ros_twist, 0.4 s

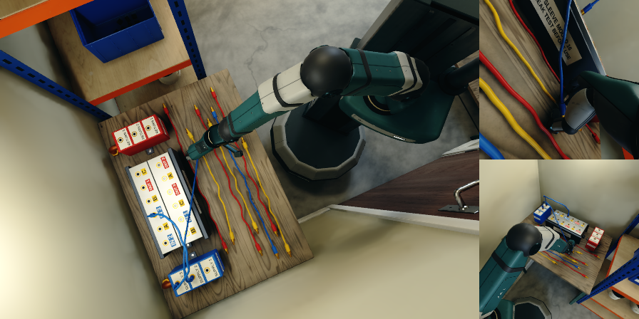R 442 -482 -3, -10 -23 -97, 82 -57 5, 14, tips 17 25 106, 17 66 108, 6 43 74. Base. Camera 522 -269 1032, -11 -6 -99, -42 91 -1

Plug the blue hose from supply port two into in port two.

twist: {linear: {x: -0.004, y: 0.001, z: 0.069}, angular: {x: 0.00, y: 0.00, z: 0.00}}
gripper: {position: 0.011}
thumb: {thumb_x: 0.000, thumb_y: 0.010, thumb_z: -0.001}
index: {index_x: 0.000, index_y: 0.000, index_z: 0.000}
middle: {middle_x: 0.000, middle_y: 0.000, middle_z: 0.000}
cmd_vel: {linear: {x: 0.000, y: 0.000}, angular: {z: 0.000}}
